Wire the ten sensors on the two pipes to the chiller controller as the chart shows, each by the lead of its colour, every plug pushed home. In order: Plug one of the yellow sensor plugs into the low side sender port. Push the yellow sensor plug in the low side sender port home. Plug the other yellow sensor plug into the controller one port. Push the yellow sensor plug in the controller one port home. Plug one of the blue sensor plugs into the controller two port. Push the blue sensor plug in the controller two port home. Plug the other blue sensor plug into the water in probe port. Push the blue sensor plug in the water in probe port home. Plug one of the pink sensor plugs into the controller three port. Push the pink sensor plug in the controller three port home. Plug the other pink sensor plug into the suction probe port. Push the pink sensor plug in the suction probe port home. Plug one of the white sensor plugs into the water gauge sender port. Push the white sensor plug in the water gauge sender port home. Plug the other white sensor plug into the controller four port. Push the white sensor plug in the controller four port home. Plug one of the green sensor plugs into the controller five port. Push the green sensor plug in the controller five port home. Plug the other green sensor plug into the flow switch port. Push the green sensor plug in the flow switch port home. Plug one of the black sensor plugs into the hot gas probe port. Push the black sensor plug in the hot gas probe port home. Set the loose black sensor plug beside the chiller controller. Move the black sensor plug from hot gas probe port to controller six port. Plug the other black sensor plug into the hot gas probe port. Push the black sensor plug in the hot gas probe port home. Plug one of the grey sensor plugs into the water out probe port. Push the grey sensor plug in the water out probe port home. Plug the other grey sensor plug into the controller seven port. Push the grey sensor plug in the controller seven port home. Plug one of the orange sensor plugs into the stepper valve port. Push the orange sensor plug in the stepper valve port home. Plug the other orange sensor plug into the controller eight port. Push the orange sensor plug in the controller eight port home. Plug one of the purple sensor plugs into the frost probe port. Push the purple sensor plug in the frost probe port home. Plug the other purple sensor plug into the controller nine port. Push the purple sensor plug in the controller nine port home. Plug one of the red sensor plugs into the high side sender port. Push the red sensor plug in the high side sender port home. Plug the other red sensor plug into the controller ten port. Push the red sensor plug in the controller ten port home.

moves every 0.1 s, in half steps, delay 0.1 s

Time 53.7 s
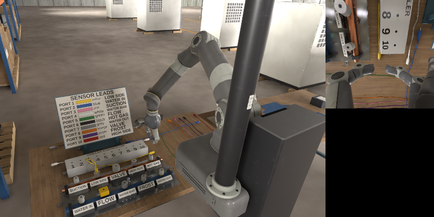C527 R488700534497600505455494589025t500475658i530625657m500523660r470623658e545555498

R508526509502494500500
R503510504
R500502500
hold
hold
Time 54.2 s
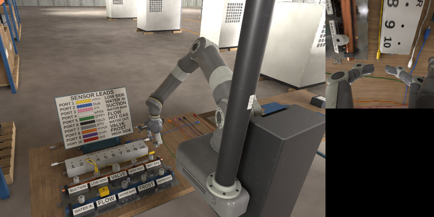C527 R490706536497600506450493586025t500475658i530625657m500523660r470623658e545560500

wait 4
R500502500
hold
hold
hold
R498504498500502500500
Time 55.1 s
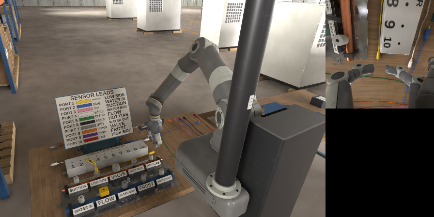C527 R490707536497600506450493586026t500475658i530625657m500523660r470623658e545560500

R498510498500508500500
R496516499500514500500
R495522497500520500500
R493530497500528500500
R491534497500530500500
